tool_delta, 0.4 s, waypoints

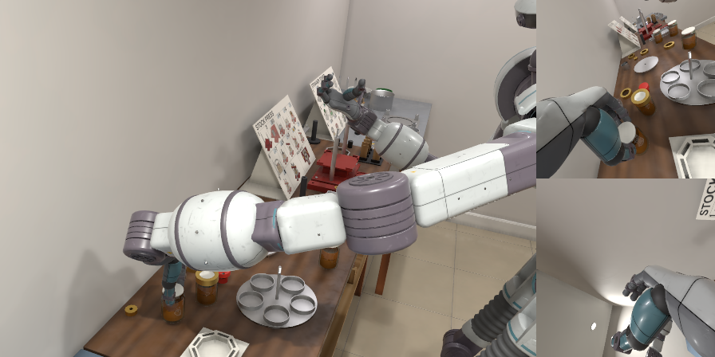R 270 404 1560, 6 -70 -71, -100 0 -8, 81, tips 21 7 153, 33 108 154, 9 108 155. L -170 763 954, 1 100 2, -1 2 -100, 40, tips 22 -28 153, 34 -88 155, 9 -88 154. Base. Camera 862, 3 43 90, 100 -7 0

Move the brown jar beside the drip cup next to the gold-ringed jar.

R500501500500500500501t500499500i500501500 L499501520502502500485t503480495i499511498m500510497 B500500500
